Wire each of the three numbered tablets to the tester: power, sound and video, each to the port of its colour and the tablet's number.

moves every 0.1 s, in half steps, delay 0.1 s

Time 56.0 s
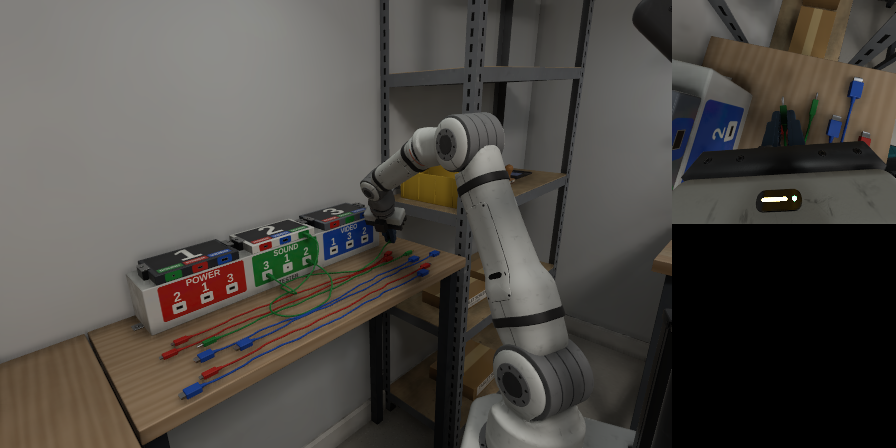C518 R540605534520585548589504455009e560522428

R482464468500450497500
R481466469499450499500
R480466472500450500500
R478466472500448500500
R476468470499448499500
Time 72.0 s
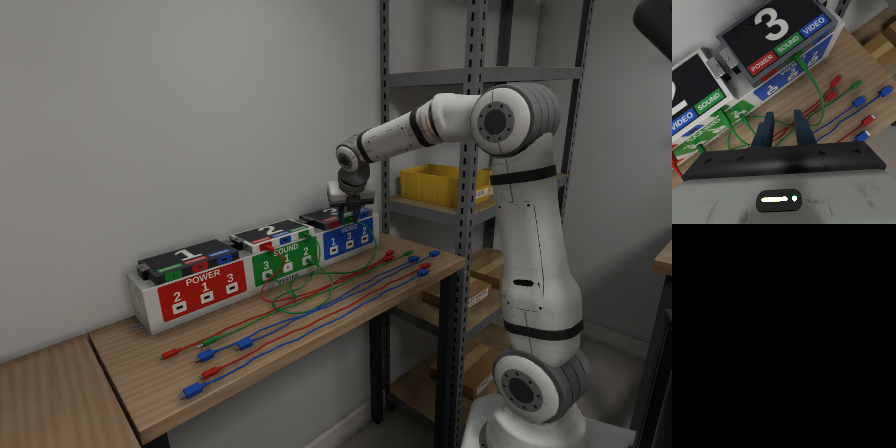C518 R509579505493584554599501512028e566510399

R591504582503538500500
R590508580503538500500
R582530574503536500500
R567560561503532500500
R547588541500528500500
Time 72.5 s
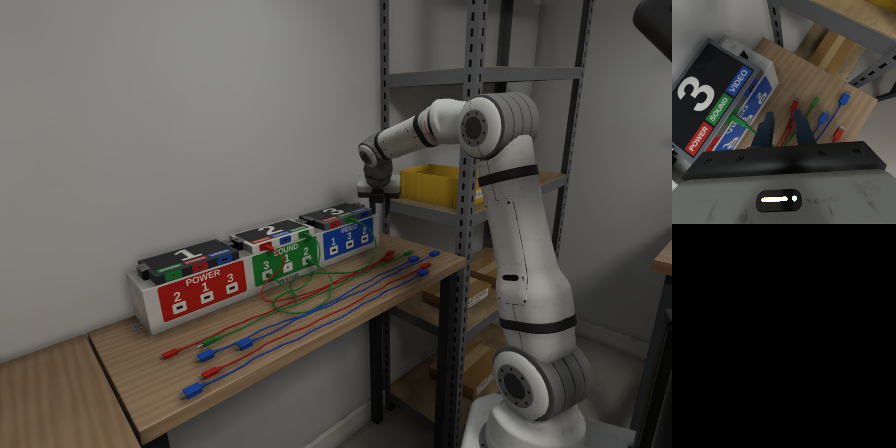C518 R534582526511583554597503476028e565514412

R524606521500524500500
R507600507501516499500
R500578500
R501548499
R501520499
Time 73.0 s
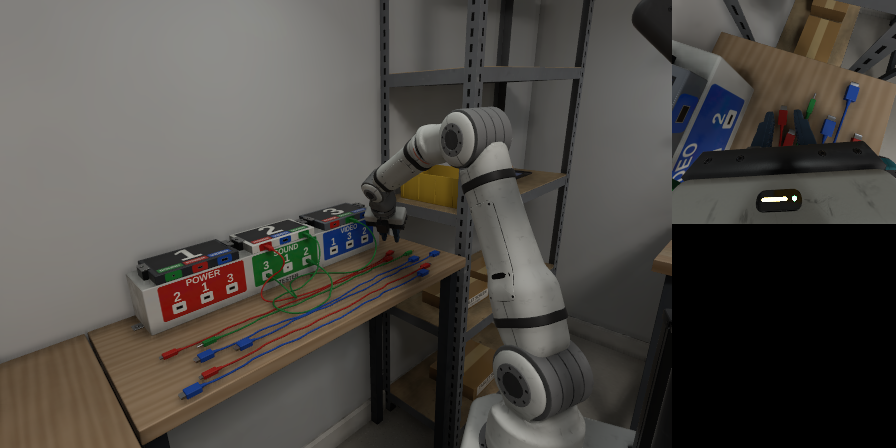C518 R540606532521583552591502459028e561519424

hold
R499500499
hold
R497506503
R494518508500502500500
R494526511500504500500
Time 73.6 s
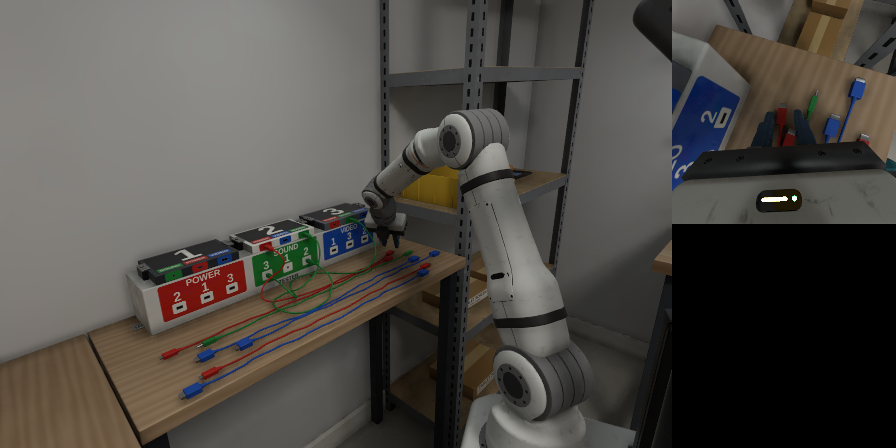C518 R540609532521583552591503459028e560520425

R495526507
R499522501
R500518500
R500510500
R500504500
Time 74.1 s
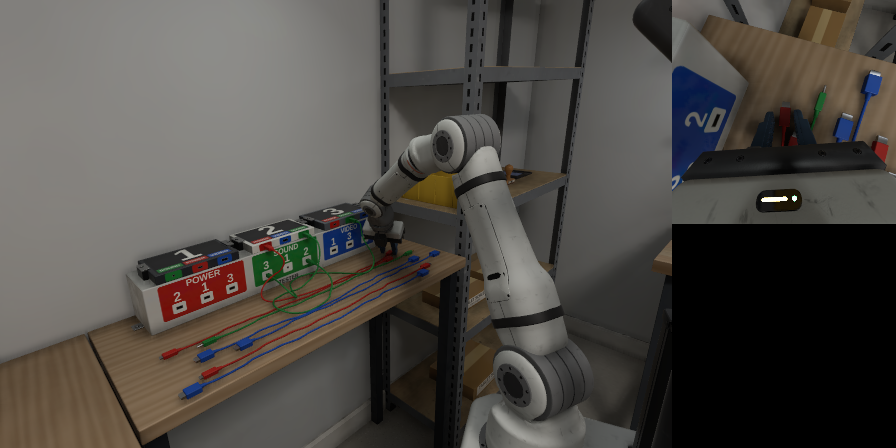C518 R539616534521583551591503458028e558522429

hold
hold
R500502500500500500472
hold
hold
hold
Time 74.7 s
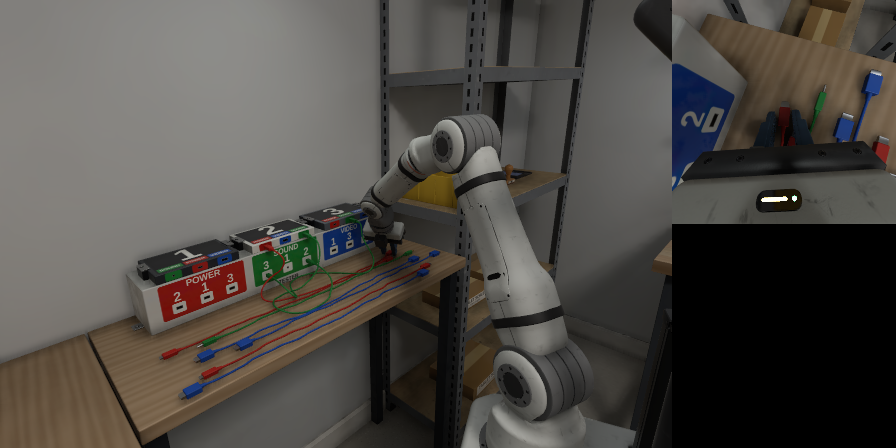C518 R539616533521583552591503458018e558522429

hold
hold
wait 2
R505472493
R511442479
R524426449
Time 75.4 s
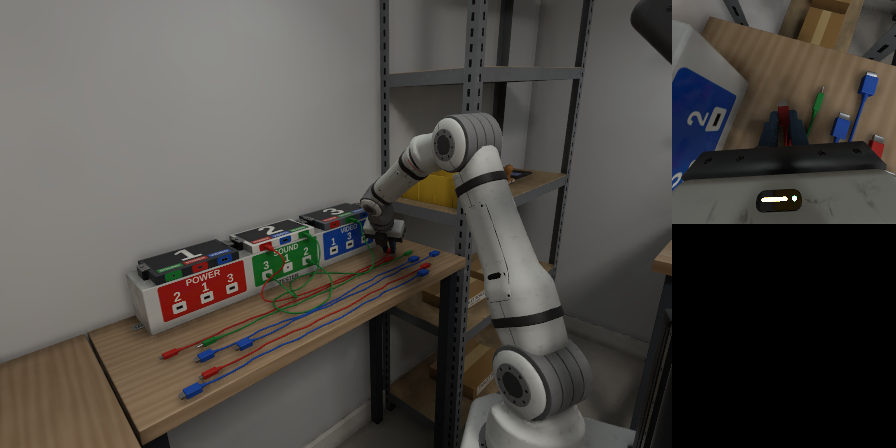C518 R540612533521583552591503458015e559522427

R533434423
R527454401
R508474391
R471488395
R438494403499498499500
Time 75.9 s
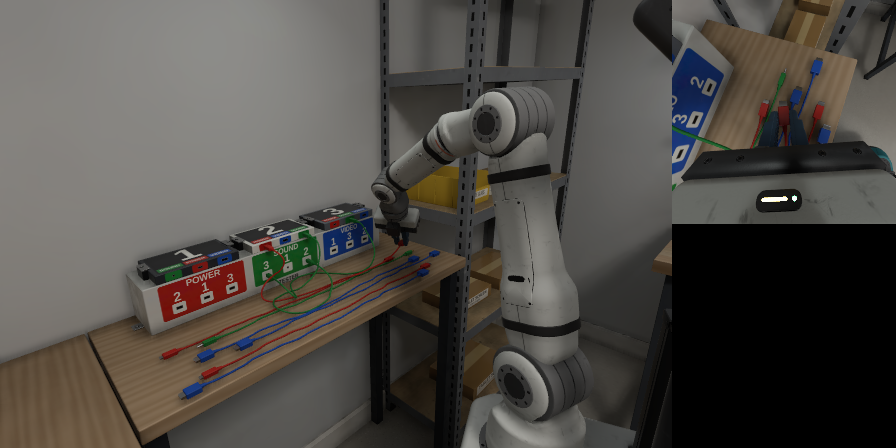C518 R544599509521583552591503458015e568511405

R415498413499486499500
R404498419500472500500
R401498422500462500500
R400498423499458501500
R398498422497454500500
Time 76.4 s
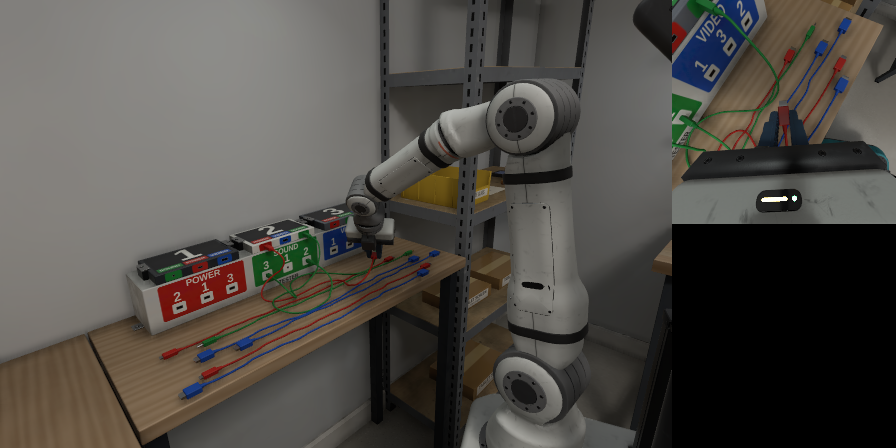C518 R520598486510582556598502479015e570509392

R397498420499450499500
R397498420500448500500
R397498420500446500500
R396498421500446500500
R393498424500448500500
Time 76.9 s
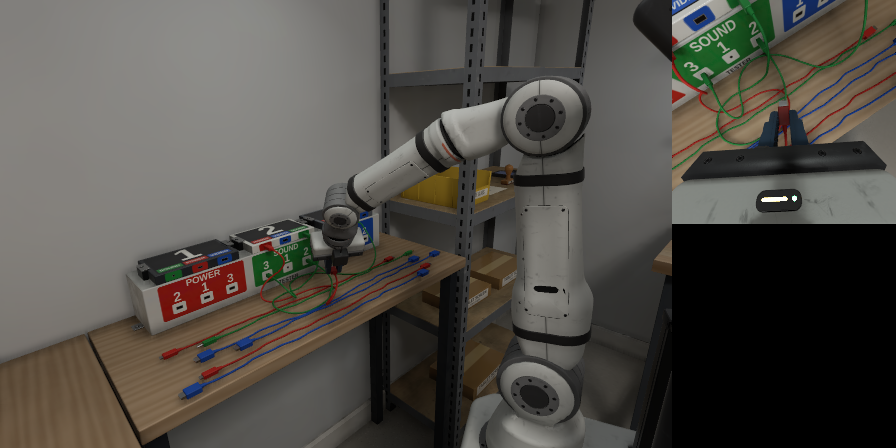C518 R493598464485582555597501525015e572508386

R388498428500452500500
R385498434500454500500
R383500441499460499500
R381498445500468500500
R381498448499480501500
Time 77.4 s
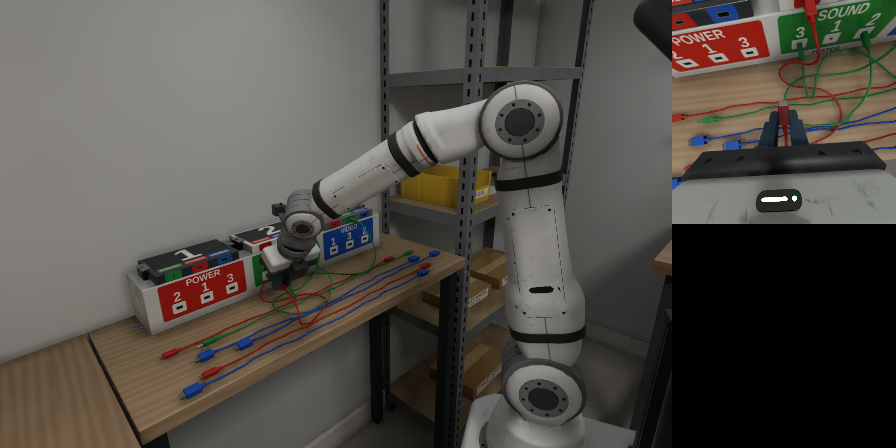C518 R464597446466582545579499561015e563509388

R382498452
R382502458
R383508462
R388522482
R394538504
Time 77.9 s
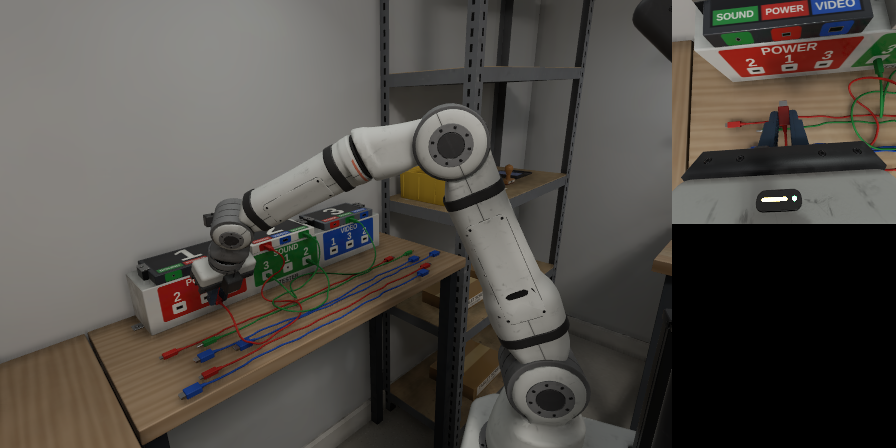C518 R432598435463583543576500565015e541516390

R418542519501500501500
R449536524
R478518517
hold
hold
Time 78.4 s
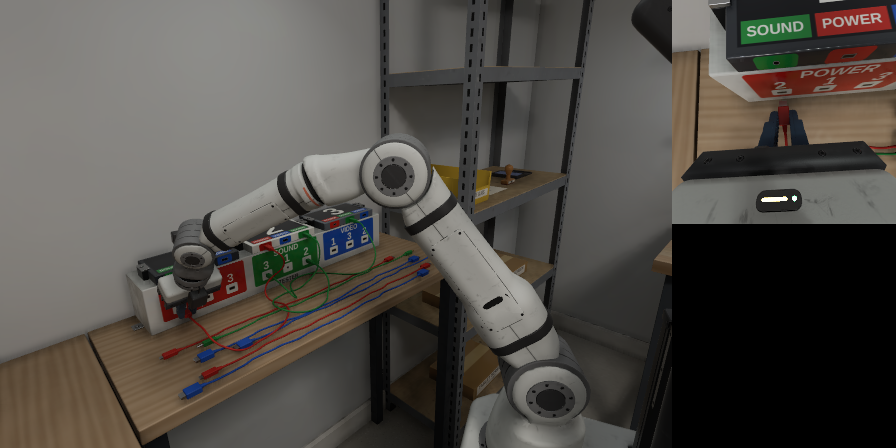C518 R416606439463582543576500565015e523526394

R501500499
R500502500
R497500503
R494500508501500501500
R492500509
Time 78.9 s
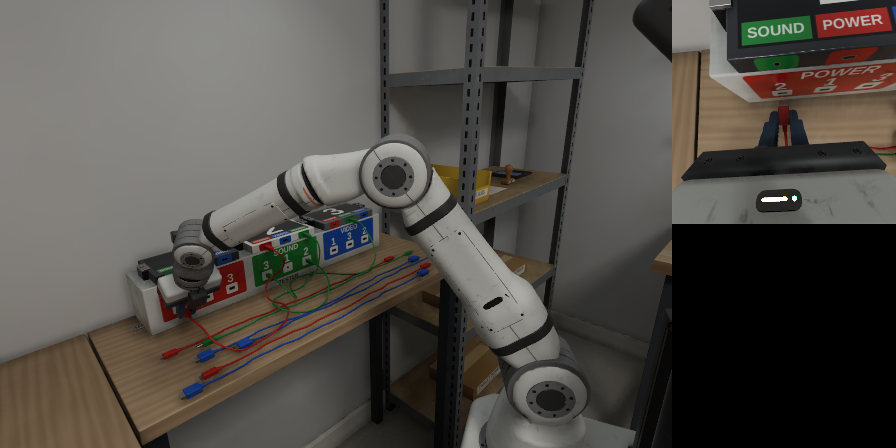C518 R416606439463582543576500565015e523526394

R492500509501500501500
R494500508
R494500508
R494498505
R494498505
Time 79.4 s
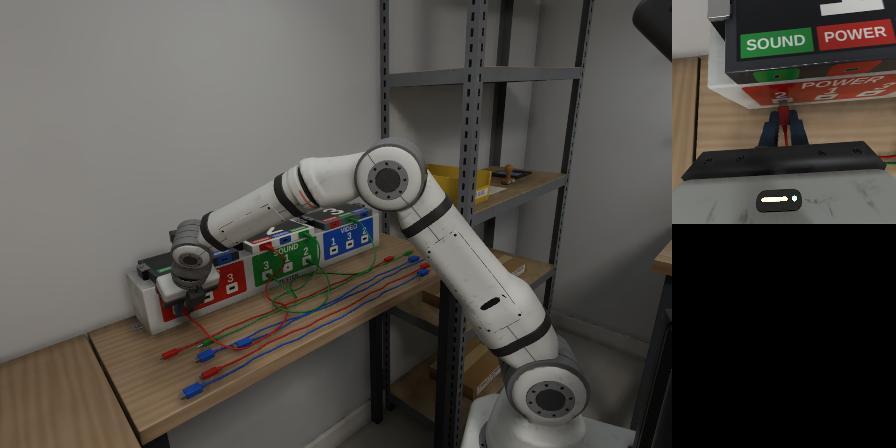C518 R414606442462582544576500565015e521527395

R494500508
R491500511
R489500512
R488500516
R488502516
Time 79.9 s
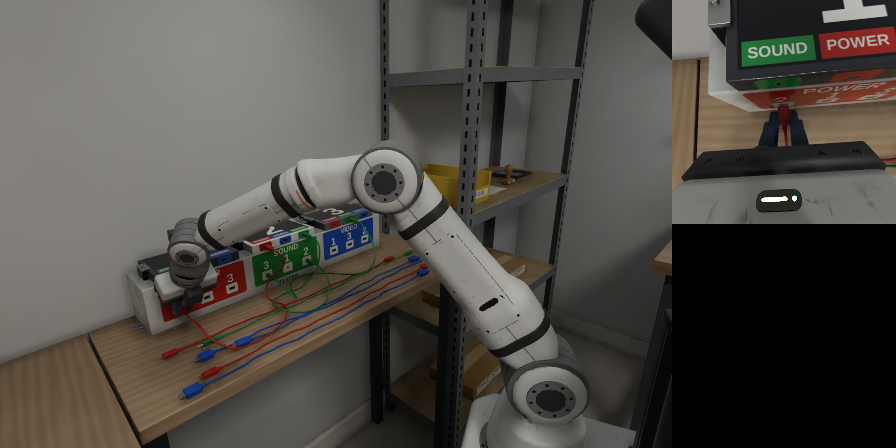C518 R413606443463582543576500565015e520529396

hold
hold
R495500507
R498498504
R500498503503500503500
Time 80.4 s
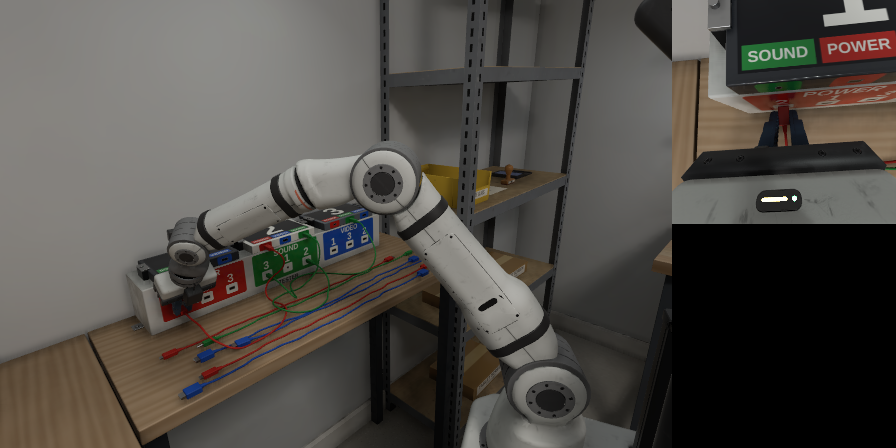C518 R413606443463582543575500566015e520529396

hold
hold
R500500500500500500500
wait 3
R500500500500500500510
R500500500500500500509
hold
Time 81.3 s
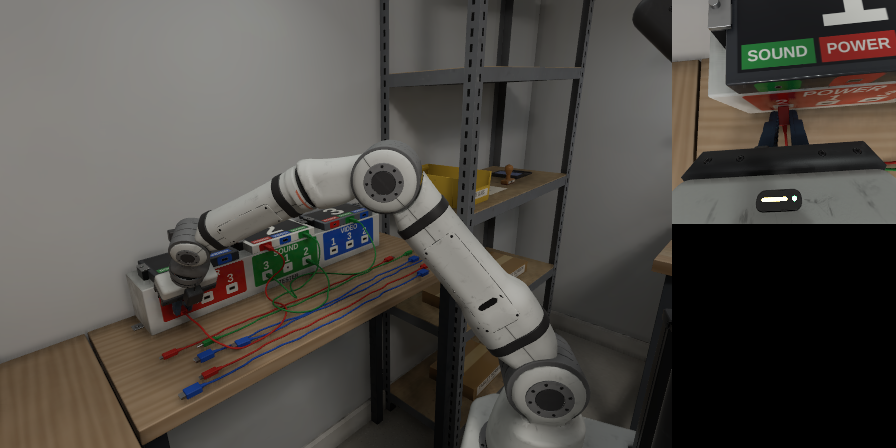C518 R413606443462582543575500566015e520528396

hold
R501498499
R510478491501500501500
R521450479
R535422467500506500500
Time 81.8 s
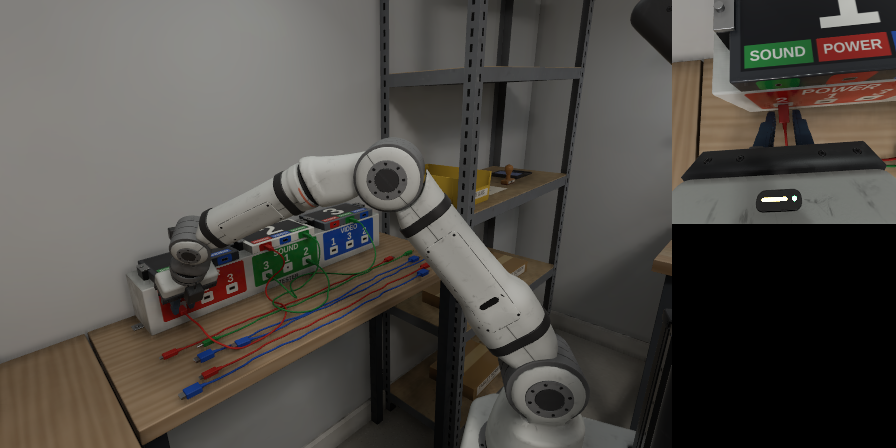C518 R414604442462581544575500566024e521527395

R545406460499516499500
R565410477499522499500
R586422504499524501500
R597450537497528500500
R600476561499530499500
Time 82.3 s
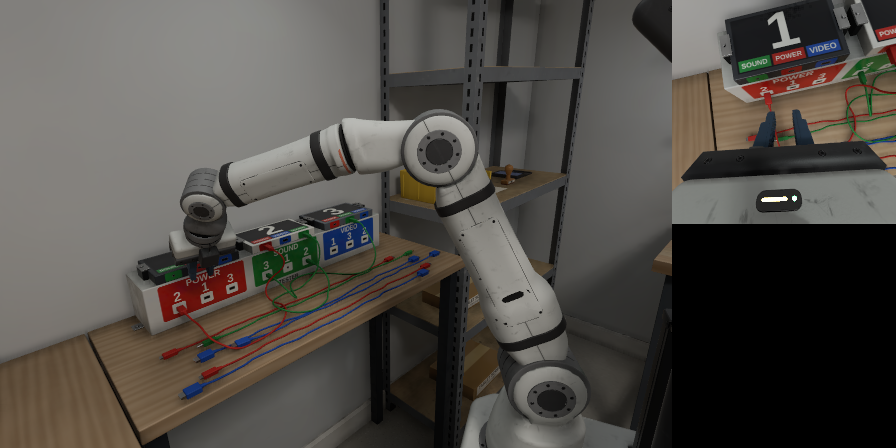C518 R431581437469582549585501552024e537518390

R600494577499532499500
R601498581497534500500
R600500580497534500500
R599500581499536499500
R599498581499536499500
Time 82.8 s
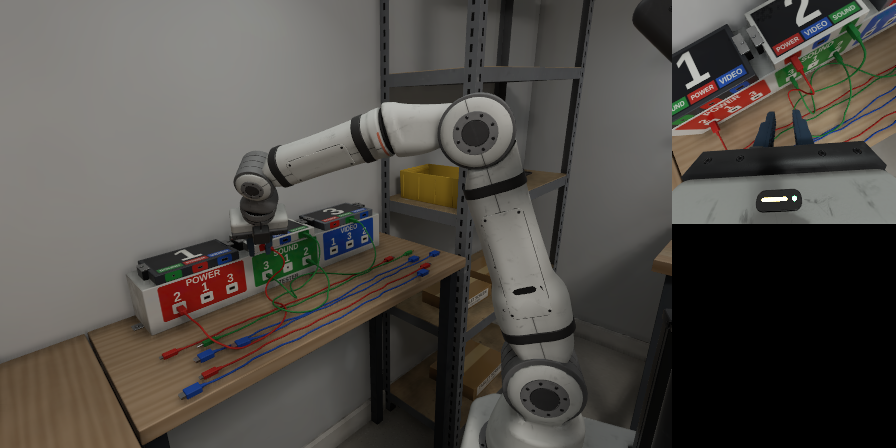C518 R459580458485583554597502524024e551513392

R600500580497538500500
R599500578497538500500
R599500578499538499500
R597500580499538499500
R599500578497536500500
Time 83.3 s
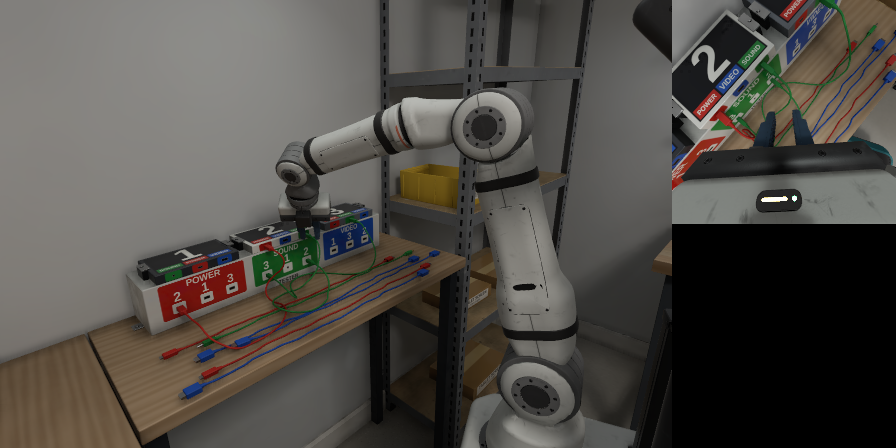C518 R486580479504584554599502489024e558511395

R599500578497536500500
R597500580499536499500
R596500578499534499500
R596500578499534499500
R597502577499532499500
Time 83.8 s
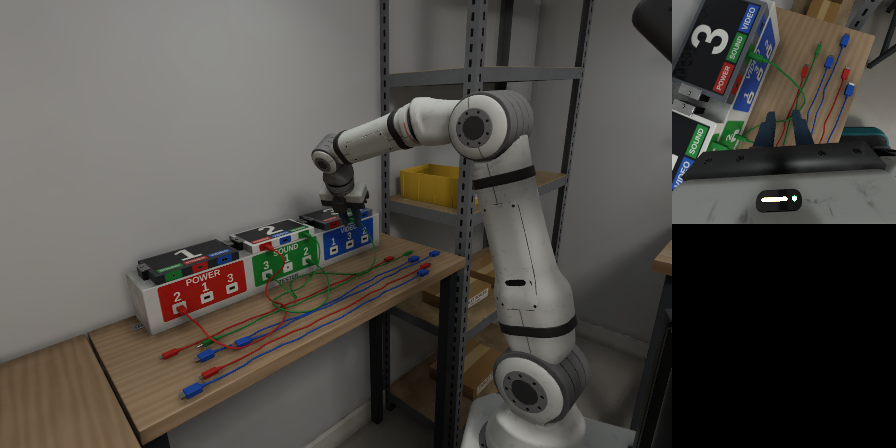C518 R513580501521586547590502457024e560512403

R596508578499530499500
R588530569499528499500
R573562558499526499500
R547592538500524500500
R524610518500520500500
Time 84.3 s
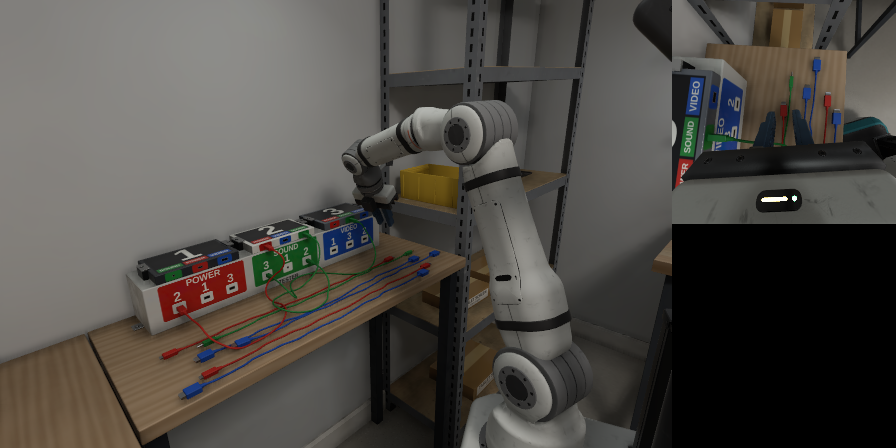C518 R536590519533587538575500434024e560516416

R508598503500512500500
R503574500
R501540499
R499516499
hold
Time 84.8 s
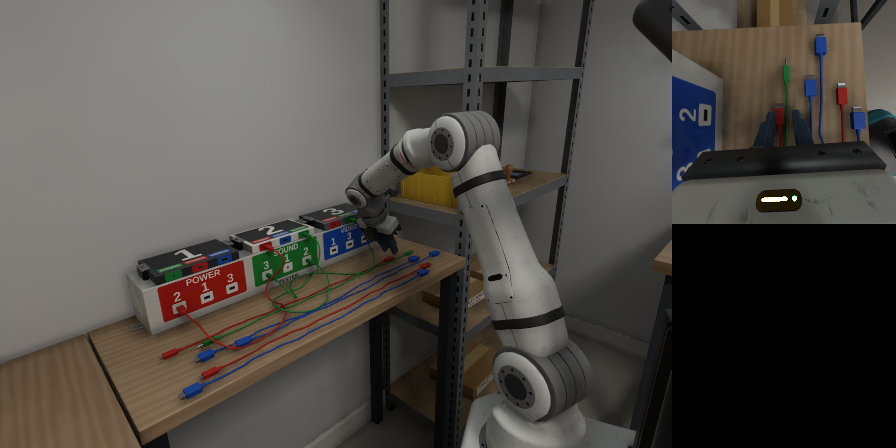C518 R538609520536587535570500429024e556521424

hold
R493510507500500497500
R487522512502502496500
R488528508
R496522501
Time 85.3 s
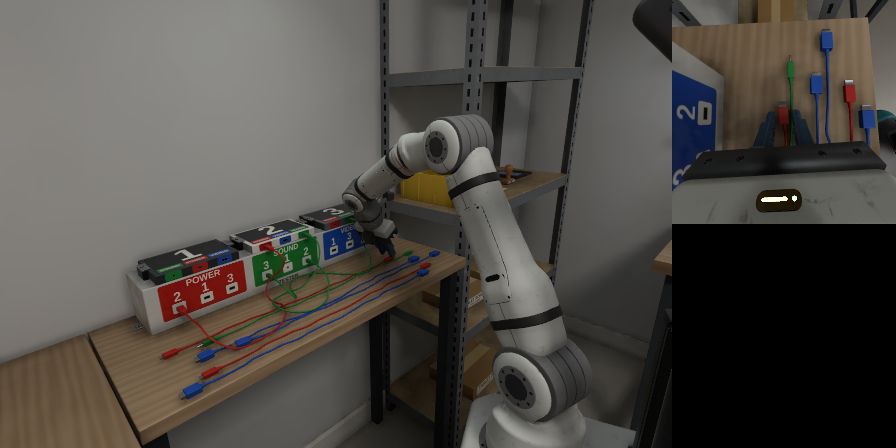C518 R536613522537586535569500428024e555522426

R497514503
R495510507
R497508505
R499510501
R500510500
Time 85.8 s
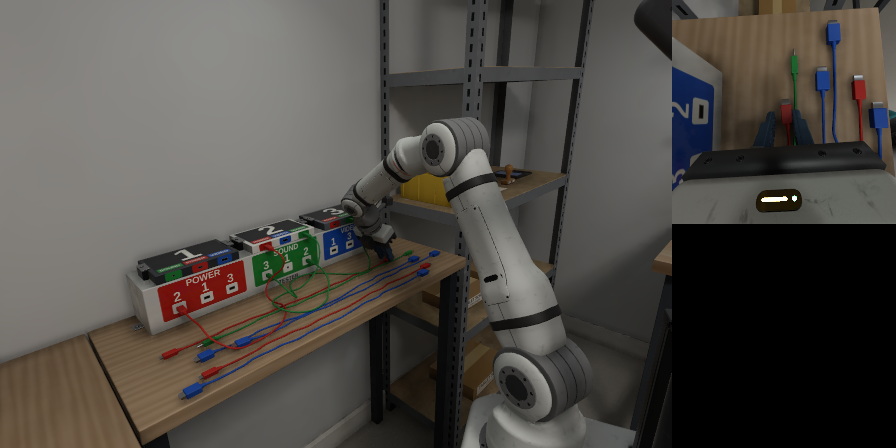C518 R535615522536586536570501428024e553523428

hold
hold
R499504501497500500476
R499502501
hold
hold
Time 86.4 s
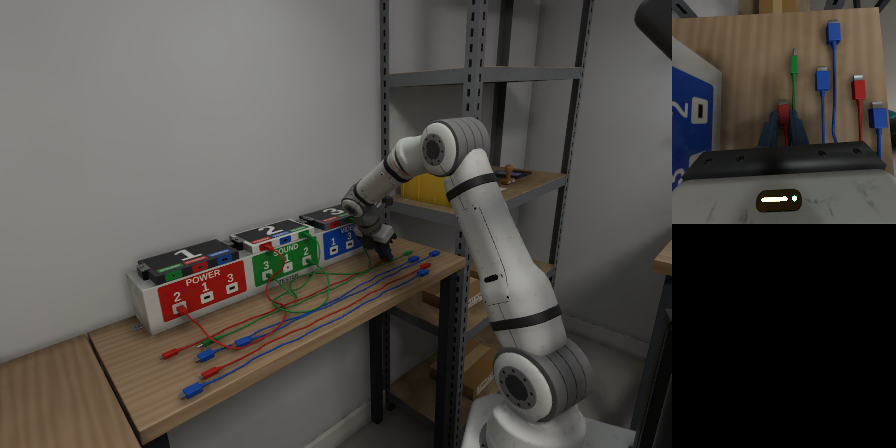C518 R535615522536586536570500429015e553523428

hold
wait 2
R506472495
R517442483
R533428452
R536436423
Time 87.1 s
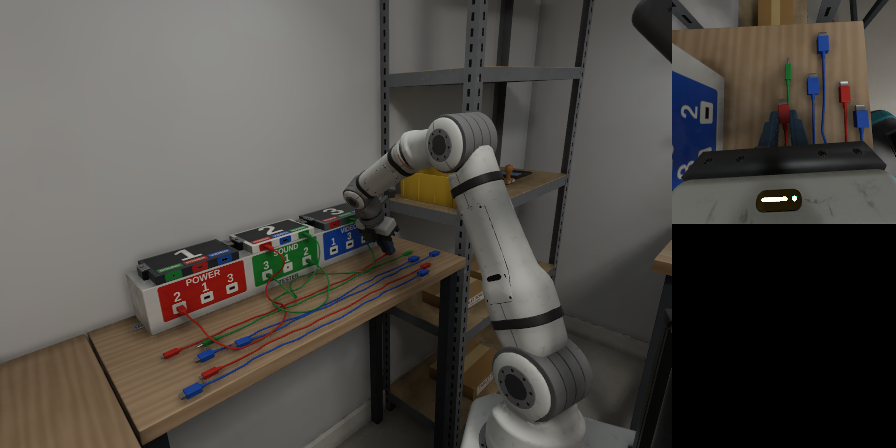C518 R538608519536586536570500428015e556521425

R510454400
R472474394499498499500
R438488403499480499500
R416494414500460500500
R410496425500450500500
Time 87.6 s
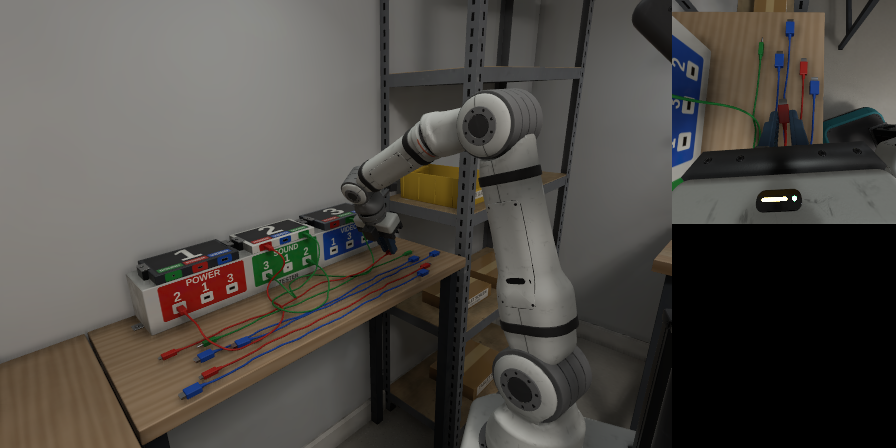C518 R532599494533586540577500436015e563512404

R410498435500448500500
R416500441499446501500
R420498443500444503500
R421498444501444501500
R424498444500444500500
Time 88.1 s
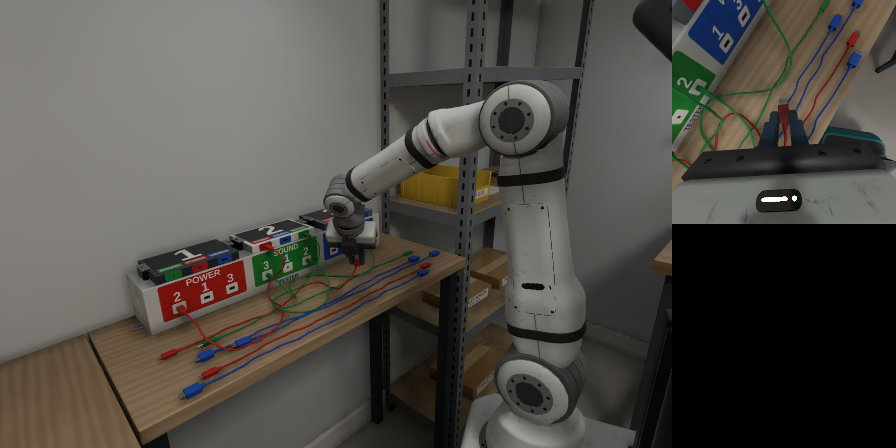C518 R509598476510585551598500481015e567509392

R424498447500444500500
R424498447499446501500
R418498447499446501500
R412496449501446501500
R404496449501446501500
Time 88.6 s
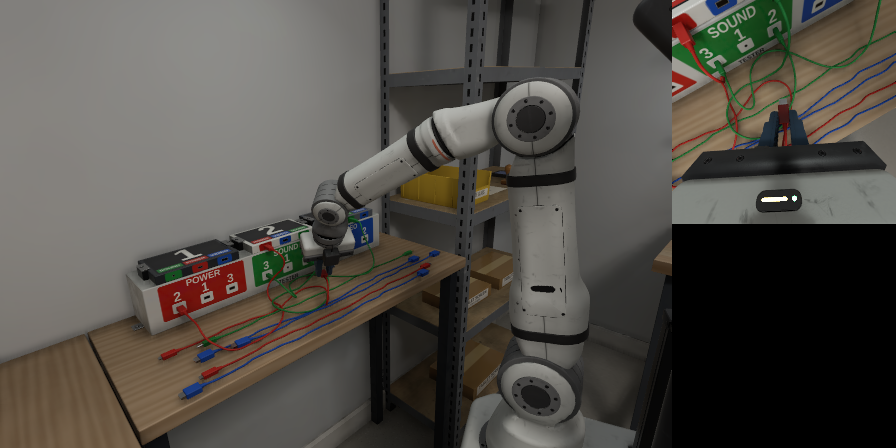C518 R488597462484585550595500532015e569509388

R394498450500446500500
R385498452499456501500
R382498455499470501500
R379500457500484500500
R377506464
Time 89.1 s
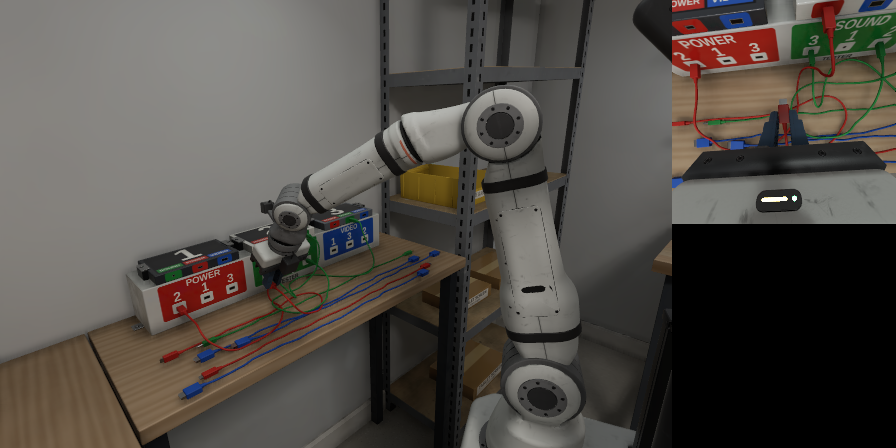C518 R458597449466585541576499565015e559510390

R381522483
R389536502500500503500
R417540518
R448534522
R476520518
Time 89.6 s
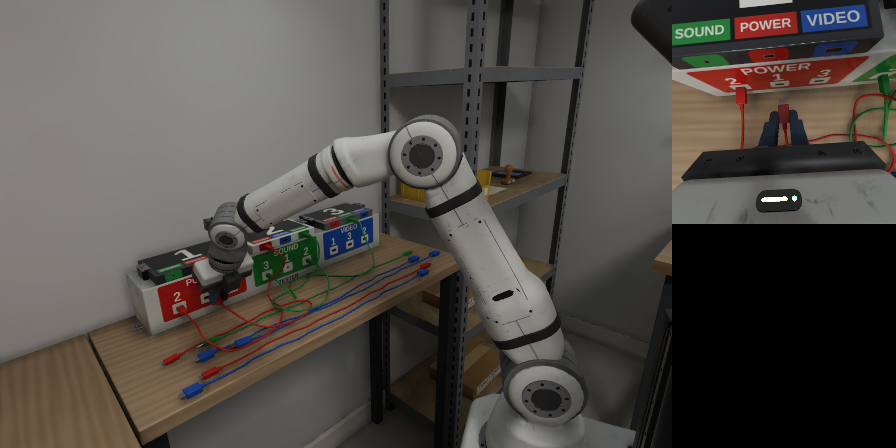C518 R431604447466585540575499566015e534520396

hold
hold
hold
hold
hold
R497500503
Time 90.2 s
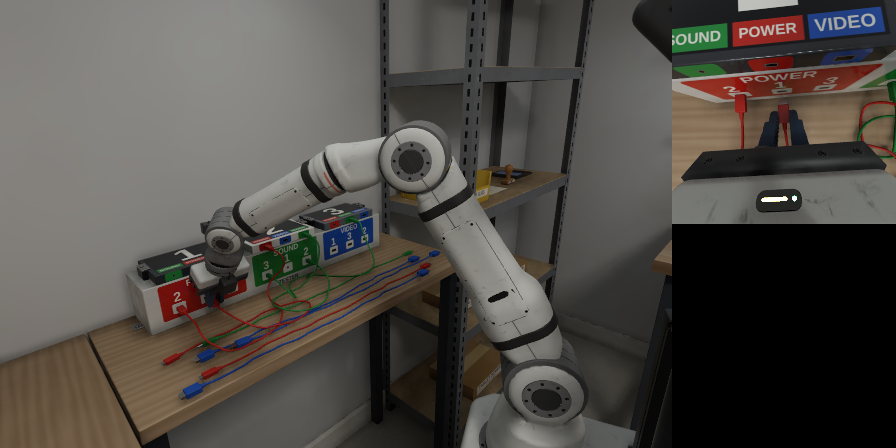C518 R429606449465585540575500566015e531522397

R494500508
R492500509
R494500508
R494500508
R494500508
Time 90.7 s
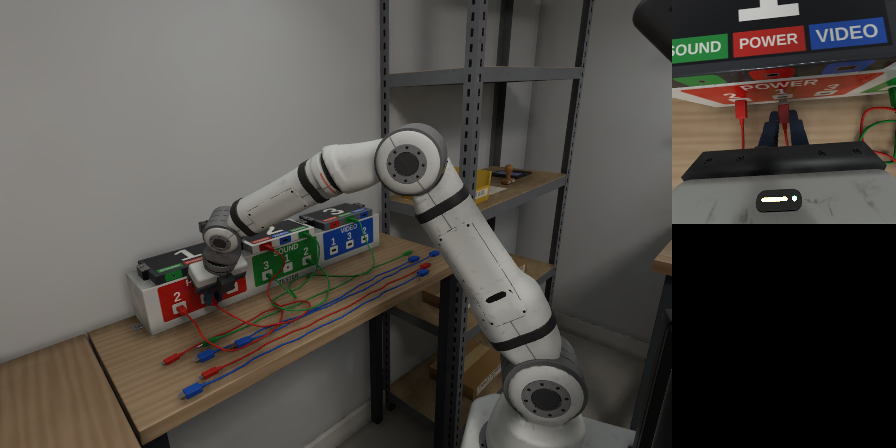C518 R427606451465585540575500566015e529523398

R495500507
R494500508
R491500511
R489500512
R489502515
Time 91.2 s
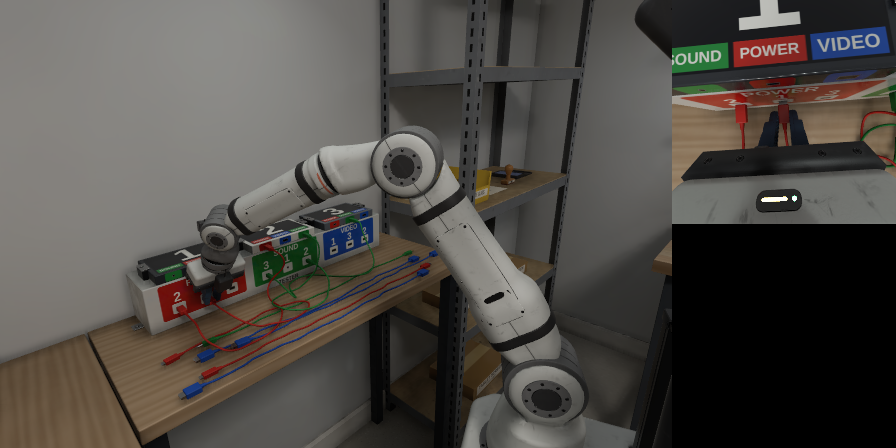C518 R426606452466585540575500566015e528524399

R486502518
R486502518
hold
hold
R495500507
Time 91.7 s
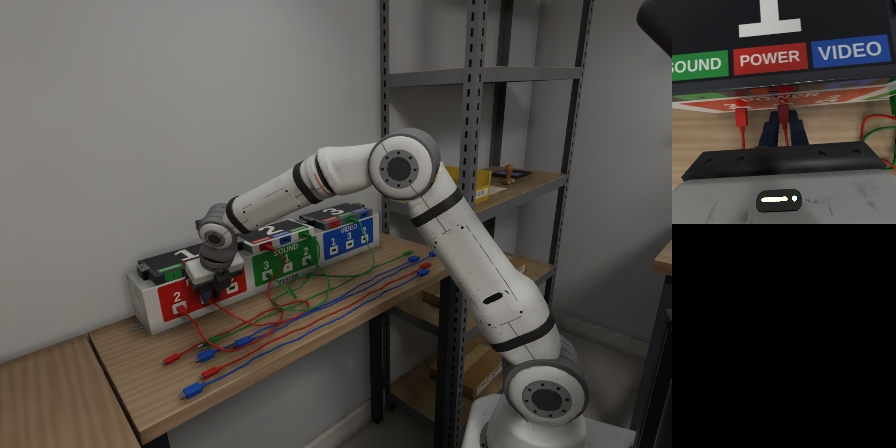C518 R425606453466586539575500566015e527525400

R499498501
R500498500
hold
hold
R500498500503500500510
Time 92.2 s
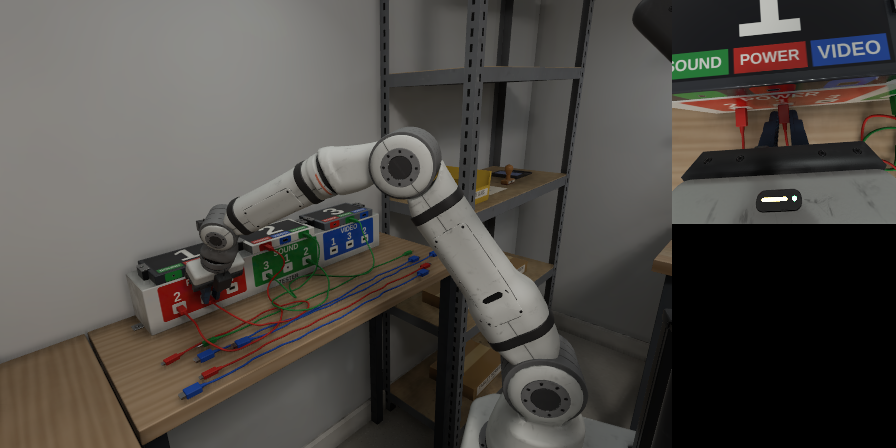C518 R425606453465585540575500566015e527524400

R500498500503500500507
hold
hold
R508494491500498500500
R523484474500492500500
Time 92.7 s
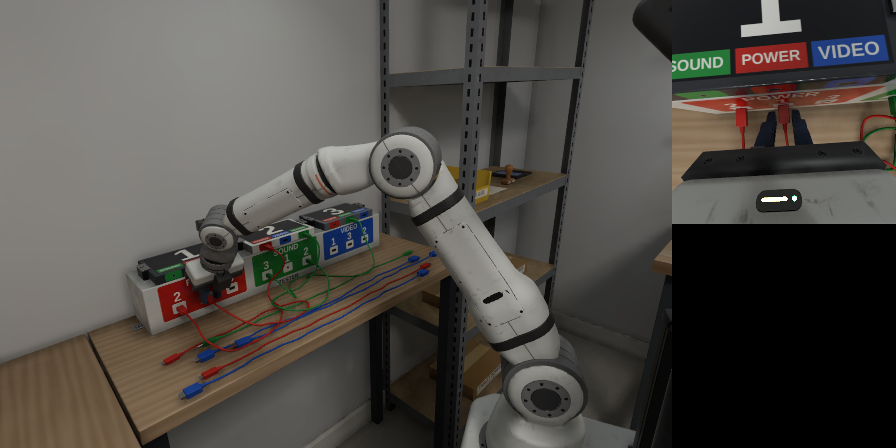C518 R425606453465584541575499566022e528524399

R529474461500480500500
R525474456499464499500
R515478457499452499500
R510482459499448499500
R502484460499448499500
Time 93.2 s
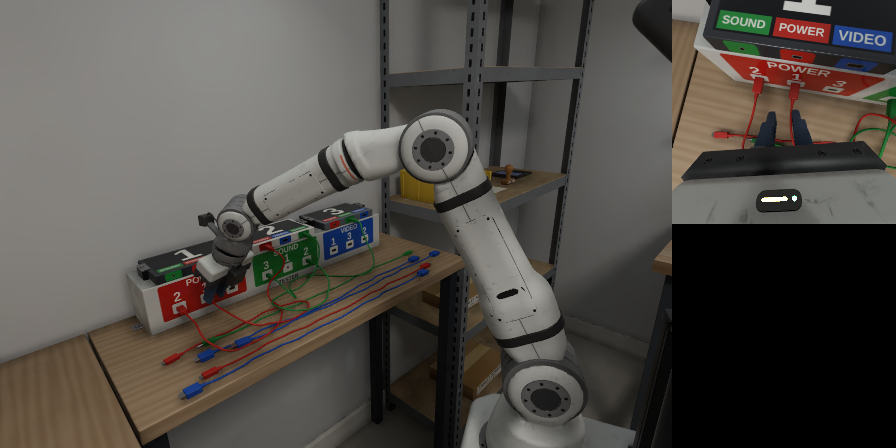C518 R431600442455585529553499585022e538518396

R494486460499448499500
R491488460499448499500
R488488462500448500500
R485490465500448500500
R481492466499448499500
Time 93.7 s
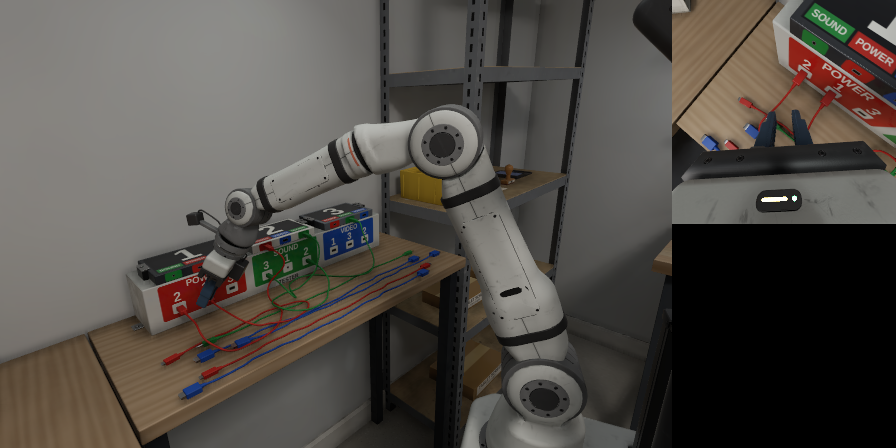C518 R429596432448585505507499600022e541516396

R478494466499446499500
R478496466500446500500
R479496465500448500500
R478494466499448499500
R475496463499448499500
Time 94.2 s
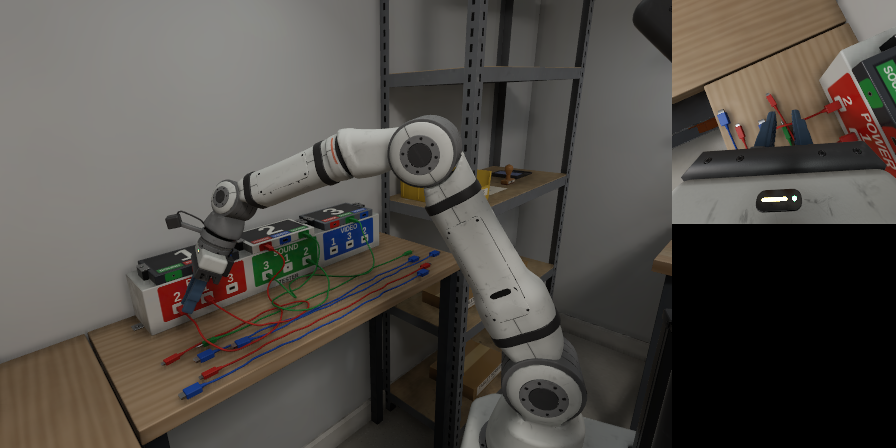C518 R423595422453586480459499591022e535520399

R473498460500450500500
R478504463500456500500
R485514474500466500500
R490516485500480500500
hold
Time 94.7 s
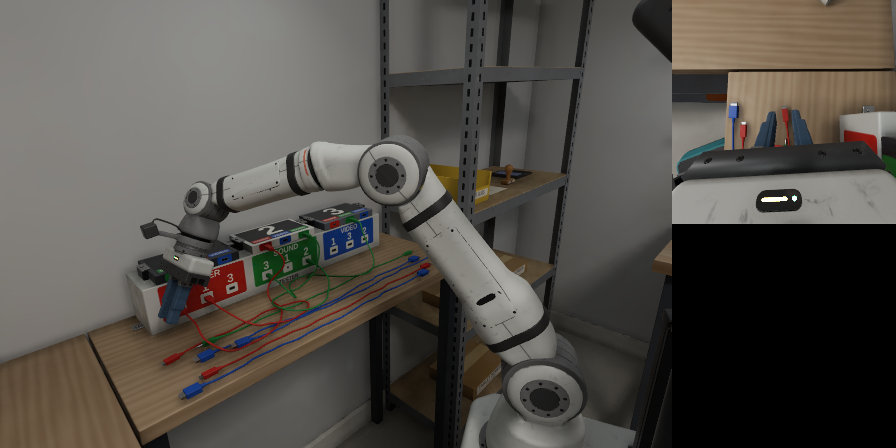C518 R417596414466586463427499568022e524527402

hold
hold
hold
R500514500
R500528500500498500500
R500542500501496499500
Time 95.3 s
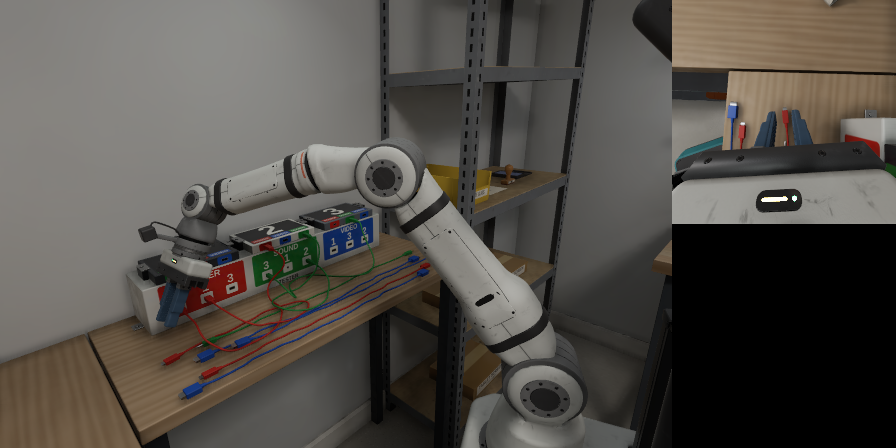C518 R417598413466586463426499567022e522528403

R501548501501496499500
R501542499
R500532500
R500514500500498500500
hold
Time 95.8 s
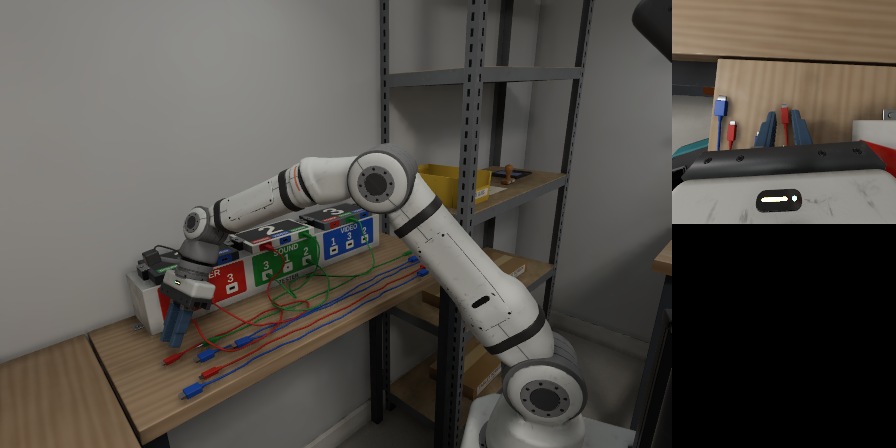C518 R417609413468587463424500565022e519531404

hold
hold
R500500500
R500506500
R500516500
R500524500499500501500
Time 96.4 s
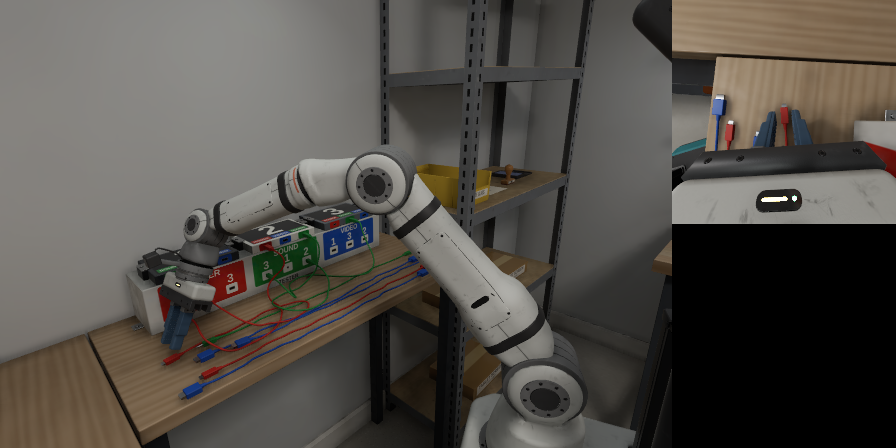C518 R417610413468587462423500564022e519531404

R500528500
R500524500
R500518500
R500510500
R500504500
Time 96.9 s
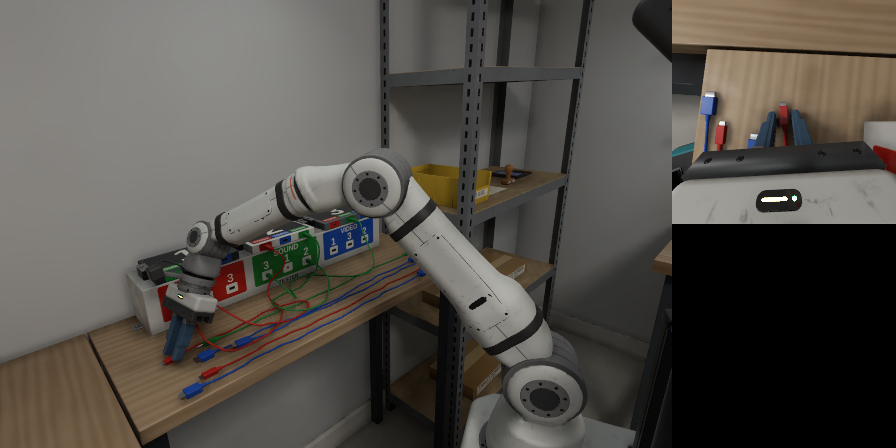C518 R417616413468586462423500564022e517533405

hold
hold
R500502500500500500478
hold
hold
hold
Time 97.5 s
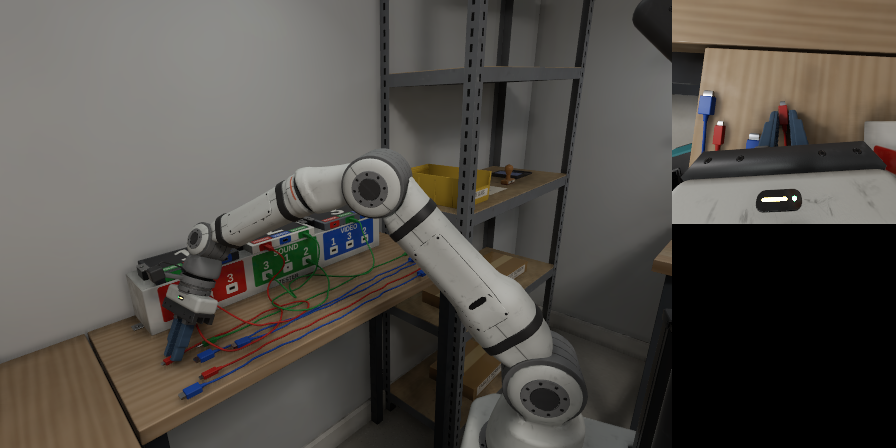C518 R417616413467586462423499564013e517533405

hold
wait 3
R513478515499502499500
R527456530499508499500
R530446537500526500500
R526454533501544499500
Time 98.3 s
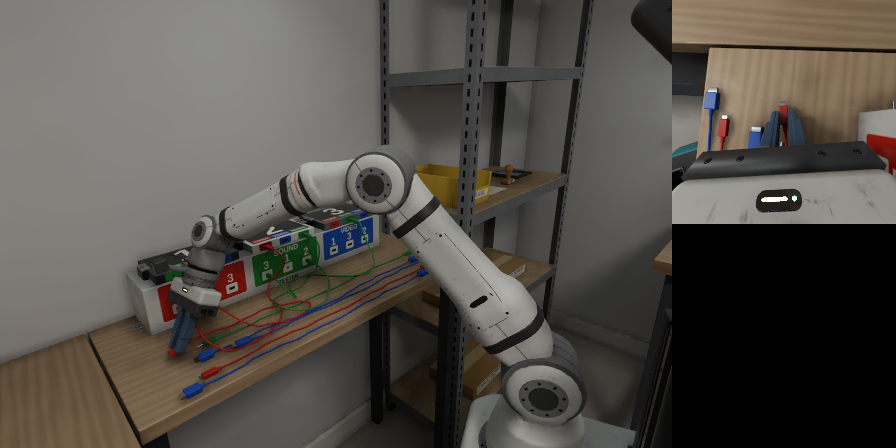C518 R420612417467586462425500566012e520531405

R521460530501554499500
R520462528501556501500
R518466527501554501500
R517468525501554499500
R517468525501554499500
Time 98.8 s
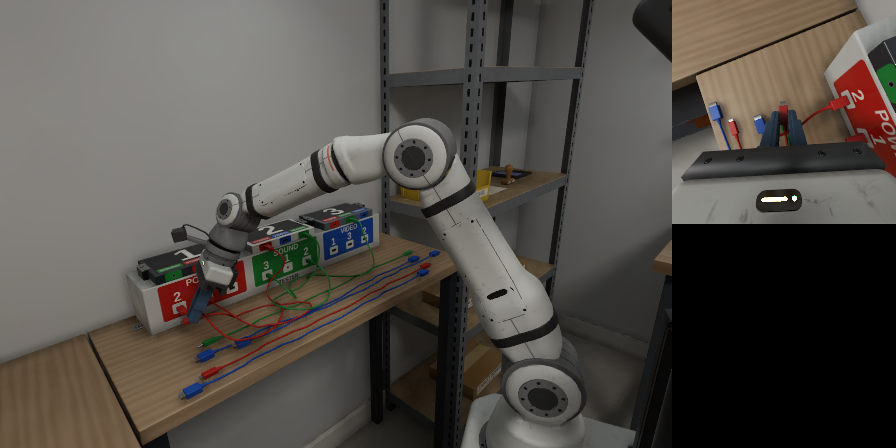C518 R426601425452586482464500593012e534521400

R518468524500554500500
R518468524500556500500
R517470522500556500500
R517468522500554500500
R520468525500554500500
